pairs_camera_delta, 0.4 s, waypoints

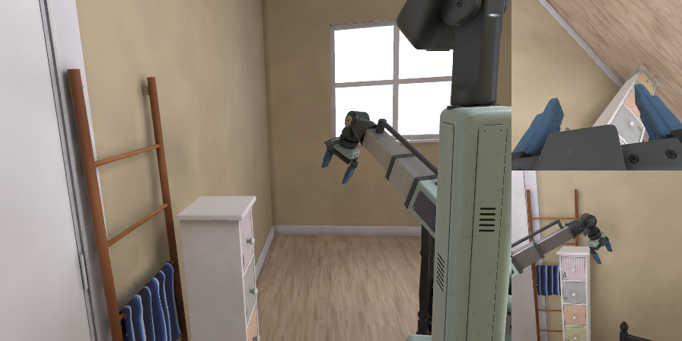R 297 6 1390, -22 79 57, 60 57 -56, 94. Camera 1413, -5 -98 -19

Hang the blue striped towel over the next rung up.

position x=-95 y=+17 z=-96 rotation rx=+10.5 ry=-23.4 rz=-8.6
